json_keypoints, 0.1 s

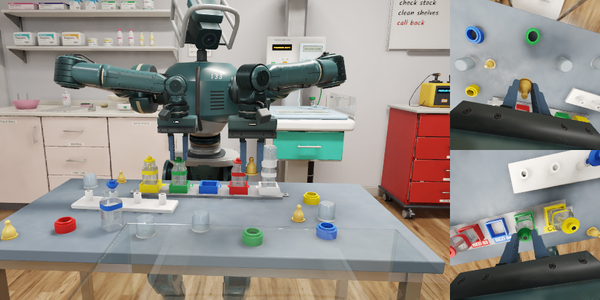R 324 -36 118, 0 0 -100, 0 -100 0, 27. L 509 175 142, 0 1 -100, 2 -100 -1, 25. Base. Camera 1267 150 354, -97 -5 -22, -5 100 1
{"right": {"points": [323.9, -36.9, 238.3, 323.9, -13.1, 118.4, 323.8, -59.7, 118.2]}, "left": {"points": [509.8, 174.2, 261.6, 509.7, 152.5, 141.5, 508.9, 197.5, 141.7]}, "base": [0.0, 0.0, 0.000]}

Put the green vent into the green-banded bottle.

{"right": {"points": [323.7, -37.1, 248.3, 323.9, -13.1, 128.4, 323.8, -59.7, 128.2]}, "left": {"points": [509.8, 174.2, 261.6, 509.6, 155.3, 141.5, 508.9, 194.6, 141.7]}}
